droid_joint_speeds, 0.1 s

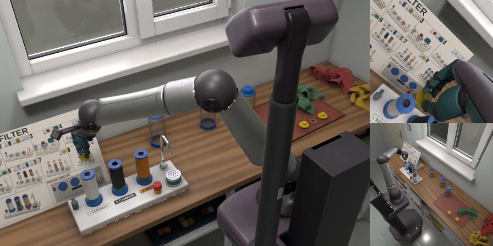R joints -68 34 -22 79 -19 44 56, 480 442 1047, 0 1 -100, 99 12 0, 9, tips 15 32 124, 24 56 126, 6 57 125, -10 43 56, -22 42 51. Torso joints 667. Base. Camera -507 595 1868, 70 -37 -61, -49 -87 -4

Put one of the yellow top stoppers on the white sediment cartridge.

[-0.05, 0.12, -0.03, 0.11, -0.03, -0.22, 0.16, 1.00, 0.000, 0.000, 0.000, 0.000, 0.000, 0.000, 0.000, 0.000, 0.000, 0.000, 0.000, 0.000, 0.000, 0.000, 0.000, 0.000, 0.000, 0.000, 0.00]
